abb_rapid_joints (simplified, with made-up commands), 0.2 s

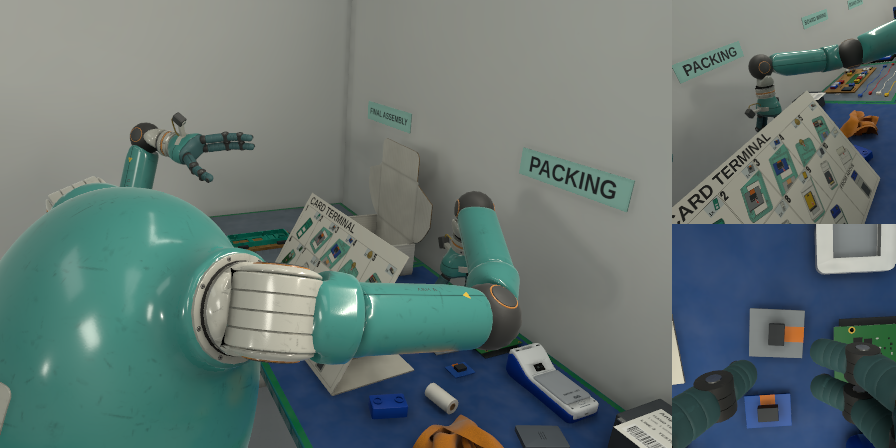R joints 81 41 -43 72 71 -94 63, 614 -151 112, 11 15 -98, 92 -38 4, 30, tips 0 -24 145, 12 23 146, -12 23 146. L joints 35 42 47 116 -58 94 -134, 369 290 382, 29 -95 -7, -91 -25 -34, 126, tips 0 75 145, 12 -74 147, -12 -74 147. Torso joints 450. Base. Camera -283 -637 659, 69 63 -35, 69 -72 4
T_ROB_R: MoveAbsJ [81.3,41.3,-43.0,72.1,71.4,-93.7,62.7], v10, fine, tool0;
T_ROB_R: g_MoveTo 30.3;
T_ROB_R: Set_thumb [0.0,-24.4,144.9];
T_ROB_R: Set_index [11.5,23.0,146.3];
T_ROB_R: Set_middle [-11.5,23.0,146.2];
T_ROB_L: MoveAbsJ [35.3,41.5,47.1,116.4,-58.2,94.3,-133.5], v10, fine, tool0;
T_ROB_L: g_MoveTo 126.1;
T_ROB_L: Set_thumb [0.0,75.2,145.4];
T_ROB_L: Set_index [11.5,-74.1,146.5];
T_ROB_L: Set_middle [-11.5,-74.1,146.5];
Set_torso [450.0];
Set_base [0.0,0.0,0.0];

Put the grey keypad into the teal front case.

T_ROB_R: MoveAbsJ [83.2,35.6,-47.1,62.0,68.5,-95.1,62.8], v300, fine, tool0;
T_ROB_R: g_MoveTo 34.9;
T_ROB_R: Set_thumb [0.0,-26.8,145.6];
T_ROB_R: Set_index [11.5,25.7,147.1];
T_ROB_R: Set_middle [-11.5,25.7,147.1];
Set_base [-0.1,-0.1,0.0];
